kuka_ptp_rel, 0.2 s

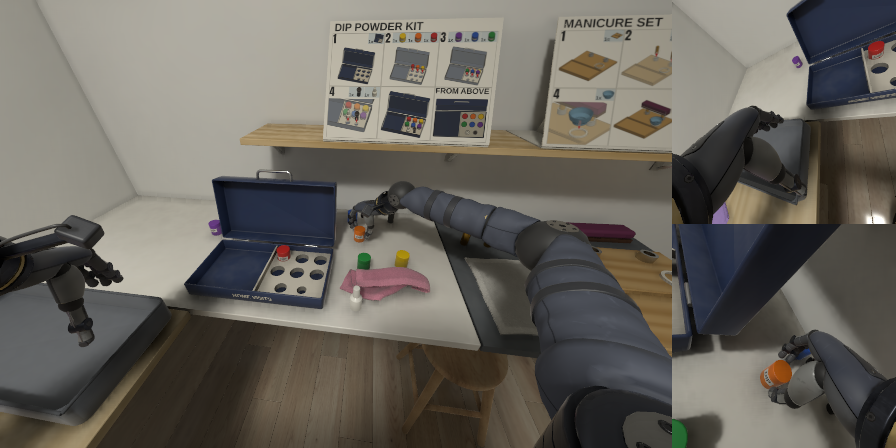R joints 82 57 -86 75 82 -41 7, 689 -371 42, 14 3 -99, 96 23 14, 49, tips 15 15 125, 24 79 126, 6 79 125, -10 40 66, -21 39 60. L joints 85 54 -59 123 67 -98 61, 492 204 194, 0 0 -100, -100 0 0, 96, tips 15 12 123, 21 -106 124, 4 -106 125, -13 -107 122, -28 -104 102. Torso joints 570. Base. Head -24 34. Camera 131 -36 500, 76 -33 -56, -40 -91 0

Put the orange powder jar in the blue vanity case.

R: GRIP(38.4)
R: SET_thumb({thumb_x 0.0, thumb_y 2.6, thumb_z 0.0})
R: SET_index({index_x 0.0, index_y -3.9, index_z 0.0})
R: SET_middle({middle_x 0.0, middle_y -3.5, middle_z 0.0})
